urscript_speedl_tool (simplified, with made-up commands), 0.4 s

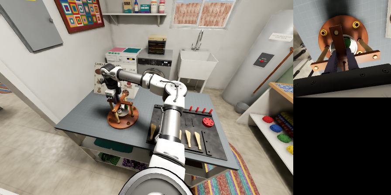R -207 462 489, -1 100 1, 21 -1 98, 23. Base. Camera 1441, 0 66 75, 100 0 0

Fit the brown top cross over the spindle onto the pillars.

speedl(in_tool([-0.001, 0.001, -0.001, 0.00, -0.01, 0.00]), a=5)
rq_move(167)
set_base([0.000, 0.000, 0.000])
